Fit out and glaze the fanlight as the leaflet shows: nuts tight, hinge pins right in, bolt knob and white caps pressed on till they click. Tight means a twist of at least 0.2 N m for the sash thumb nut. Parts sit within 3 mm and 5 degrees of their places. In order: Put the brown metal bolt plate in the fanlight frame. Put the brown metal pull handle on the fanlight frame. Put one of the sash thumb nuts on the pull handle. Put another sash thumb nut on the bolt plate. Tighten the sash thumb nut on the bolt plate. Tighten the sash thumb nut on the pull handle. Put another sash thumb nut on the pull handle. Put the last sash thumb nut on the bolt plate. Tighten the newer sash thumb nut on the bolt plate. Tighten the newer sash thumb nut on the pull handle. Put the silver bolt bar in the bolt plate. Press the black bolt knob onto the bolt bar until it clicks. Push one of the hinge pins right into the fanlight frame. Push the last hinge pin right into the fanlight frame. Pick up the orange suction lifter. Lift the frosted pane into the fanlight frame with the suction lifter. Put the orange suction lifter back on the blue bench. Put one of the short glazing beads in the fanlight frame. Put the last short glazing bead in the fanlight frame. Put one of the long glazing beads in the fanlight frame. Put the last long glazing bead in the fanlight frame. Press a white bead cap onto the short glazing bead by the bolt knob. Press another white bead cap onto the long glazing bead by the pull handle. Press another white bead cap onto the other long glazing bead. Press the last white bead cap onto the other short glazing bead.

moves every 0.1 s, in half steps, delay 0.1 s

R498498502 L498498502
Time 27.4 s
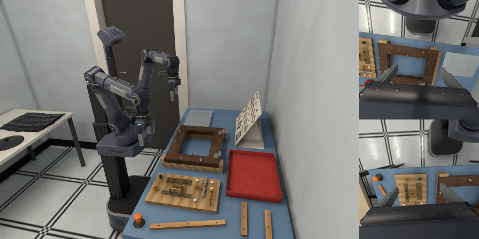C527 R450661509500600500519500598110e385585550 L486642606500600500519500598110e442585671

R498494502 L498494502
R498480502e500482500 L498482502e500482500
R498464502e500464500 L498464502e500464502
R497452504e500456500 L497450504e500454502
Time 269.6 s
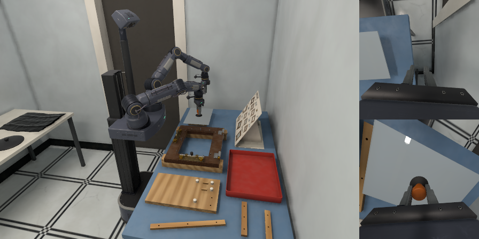C527 R530713690500600500472500596032e492630625 L550695760500600500538500593024e485596738

R496448497
R497424493
R496416485
R496420463
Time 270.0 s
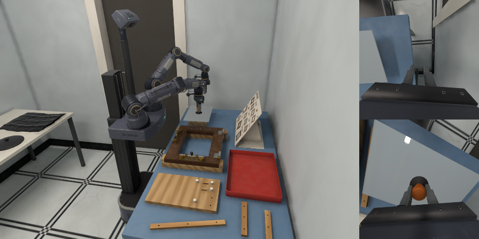C527 R530702689500600500472500596032e492622622 L550695760500600500538500593024e485596738

R491438440
R490460421e515454419
R490476413e513462417
R488490411
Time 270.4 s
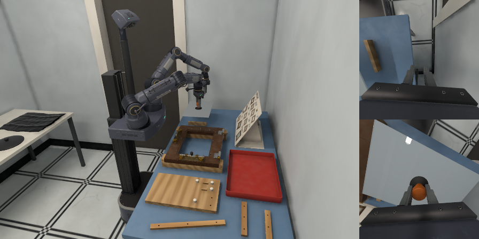C527 R529691676500600500471500596032e494611606 L550695760500600500538500593024e485596738

R488494411
R486496409
R488494409
R488494411e493480428
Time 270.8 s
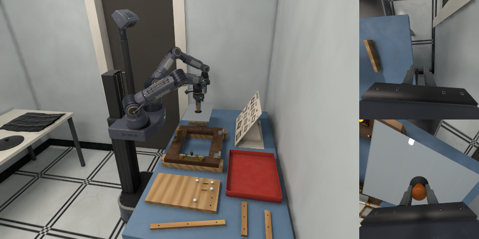C527 R527691657500600500471500596032e493604590 L550695760500600500538500593024e485596738

R490494413
R488496411
R488494411
R488494411
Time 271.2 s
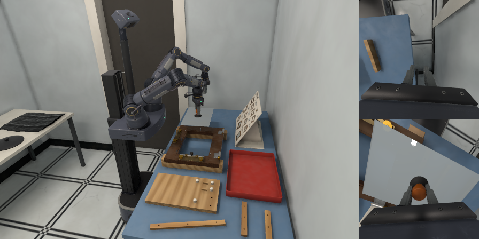C527 R525691639500600500472500596032e490599574 L550695760500600500538500593024e485596738

R490494409e478488434
R490496411
R488496411
R488496413
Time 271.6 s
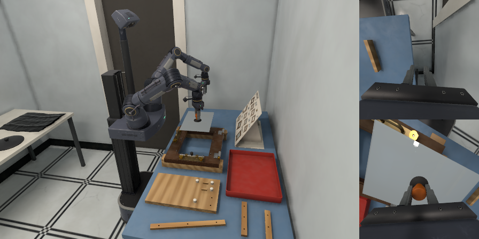C527 R524691620500600500471500596032e484596560 L550695760500600500538500593024e485596738

R490494413
R490494411
R488496409e463496443
R488498413
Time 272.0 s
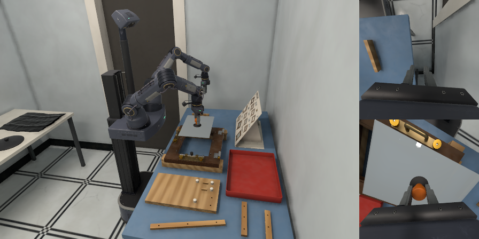C527 R522691601500600500471500596032e476593548 L550695760500600500538500593024e485596738

R488502411
R490512413
R490524423
R492534450
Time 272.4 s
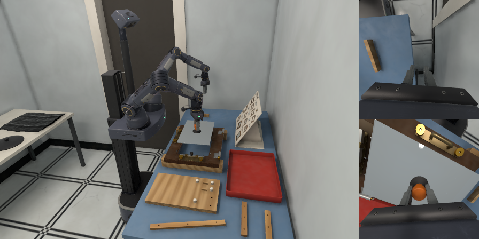C527 R520694583500600500471500596032e469593539 L550695760500600500538500593024e485596738

R496536477
R499520496
hold
hold
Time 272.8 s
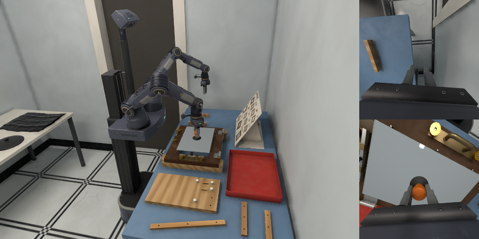C527 R520701579500600500472500596032e470596538 L550695760500600500538500593024e486596738

R496494499
hold
R498496500
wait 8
R496496499
R496500501
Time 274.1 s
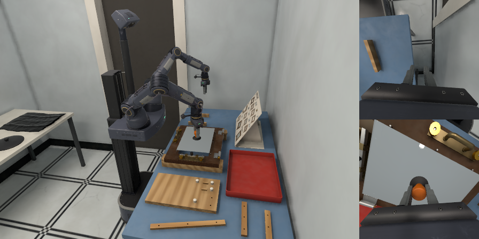C527 R519701579500600500472500596032e470596538 L550695760500600500538500593024e485596738

R496504501
R498506502
R498506500
R498506500
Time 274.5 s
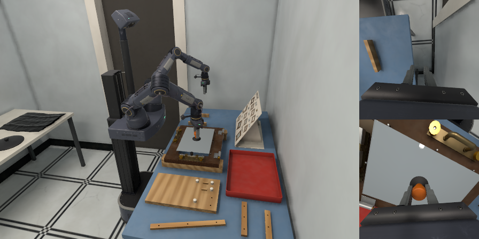C527 R519703579500600500472500596032e471597538 L550695760500600500538500593024e485596738

R498506500e505512495
R498506500
R498506498
R498506498
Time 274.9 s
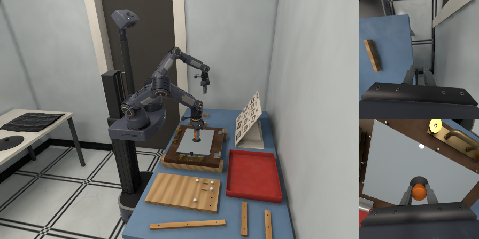C527 R519705579500600500472500596032e473599538 L550695760500600500538500593024e485596738

R498506500
R498506500
R496506499
R496506499
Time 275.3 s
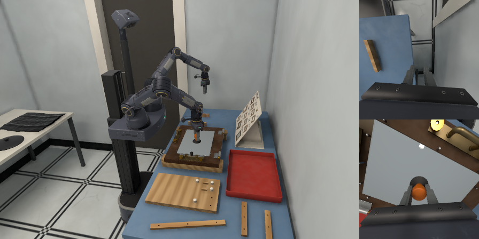C527 R519708579500600500472500596032e474600538 L550695760500600500538500593024e485596738

R498506500
R498508500
R498496500
hold
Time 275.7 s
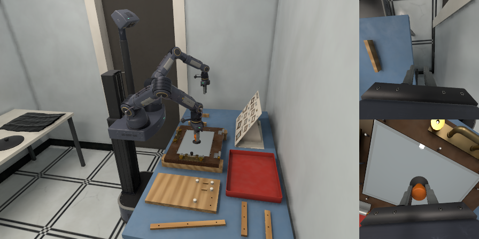C527 R519708579500600500472500596032e474600538 L550695760500600500538500593024e486596738

hold
hold
hold
hold
R499496496506500501500
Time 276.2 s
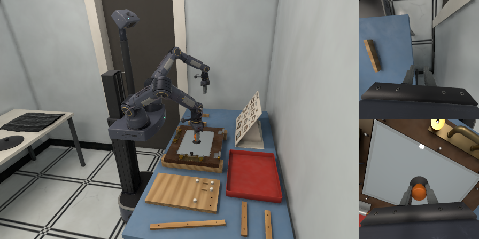C527 R519708579500600500472500596032e474600538 L550695760500600500538500593024e485596738

R499496494512500502500
R499496492515500505500
R500498490519500505500
R500500488521500507500
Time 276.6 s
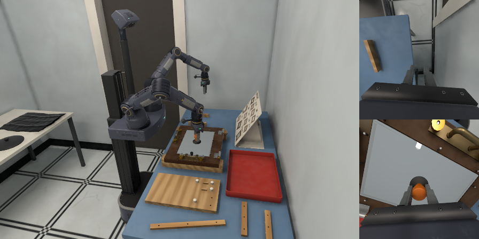C527 R520707579498600509472491595032e472603534 L550695760500600500538500593024e485596738

R500500486521500505500
R503500484519500505500
R503500480515500505500
R504500478515500505500
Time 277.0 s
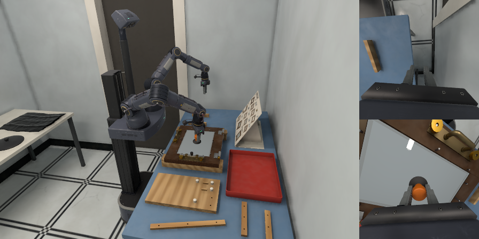C527 R520707577494598521472478594032e469607528 L550695760500600500538500593024e486596738

R498500489515500505500
R496502497
hold
R496504499502500500500
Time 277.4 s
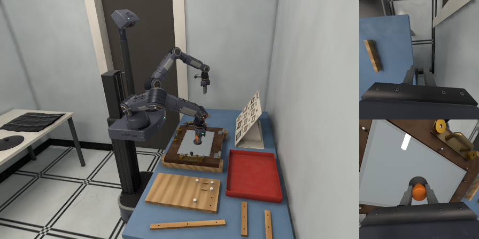C527 R521707575492596527473472592032e468610525 L550695760500600500538500593024e486596738

hold
hold
R496500499
R496496499
R496492499
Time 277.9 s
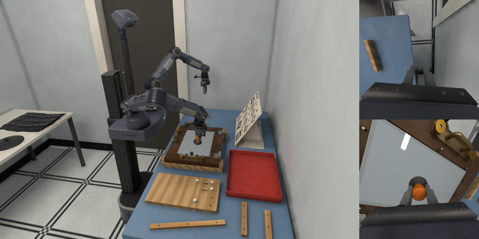C527 R521707575492596528473471592032e467610524 L550695760500600500538500593024e486596738

R496488499
hold
hold
R498502500
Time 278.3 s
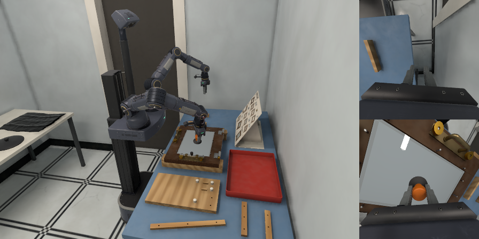C527 R520705575492596528473471592032e467609525 L550695760500600500538500593024e485596738

R498502500
R496498499 L497498495
R483484491 L494496477
R466472482498500500500 L489494454500498500500
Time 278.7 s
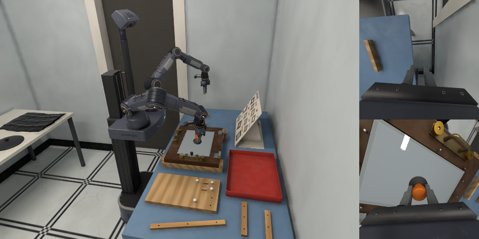C527 R519705575492596528472471592032e465608524 L550695758500600500538500593024e485595737

R437474464496500499500 L485490427500496500500
R413484449494500499500e426458480 L480488408500494500500
R400488441492500499500e414456482 L478488395500494500500
R398490441492500499500 L479488393500494500500
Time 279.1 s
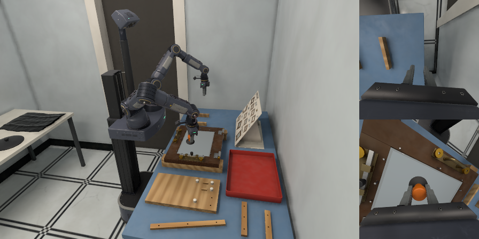C527 R503700565493597524472475593032e450599521 L546693740500600500534500594024e484588731

R400492443492500499500 L479490393500496500500
R400492443492500499500 L478490395500496500500
R400492443494500499500 L480490398500494500500
R400492443494500499500 L480488398498494500500
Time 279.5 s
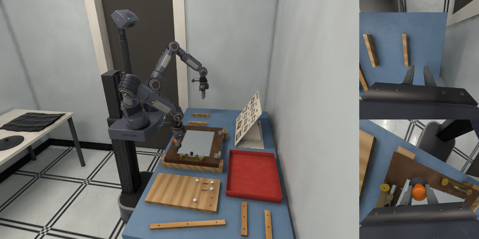C527 R482699553495598519472480594032e431588523 L542691718500600501530499595024e483581723

R400492443492500499500 L478490395498494500500
R398492443492500499500e422456542 L478490395
R399492445492500499500 L480490398500496500500
R400492443492500499500 L480490396500494500500
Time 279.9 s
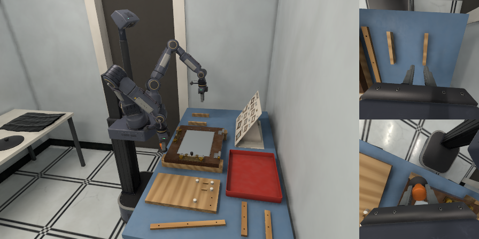C527 R461698541497599514472486595032e414578532 L538689695501600500527499596024e484578716

R398492443492500499500 L480490396500494500500e515496470
R399492445492500499500 L481492404498496500500
R398492443492498499500 L484492421498496500500
R398490443492498499500 L489494445
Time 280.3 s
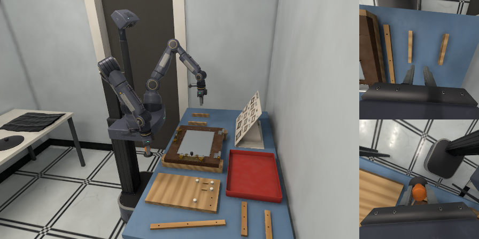C527 R440696529498600508472492596032e408570545 L535688675501600500523500597024e487577709

R396490443492500499500 L492496472
R399492445492500499500
R399492445492500499500e500494510
R405492448494498499500e502498502
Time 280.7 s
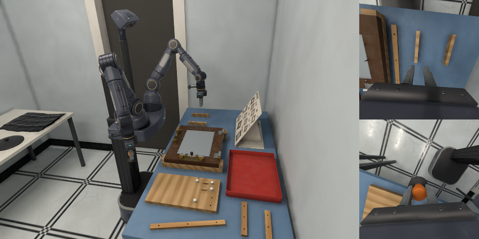C527 R419695516500600503472497596032e407567550 L534687672501600500523500597024e487577708

R424492457494498499500e498502498 L498500500
R444494471e497502495
R468496485
hold
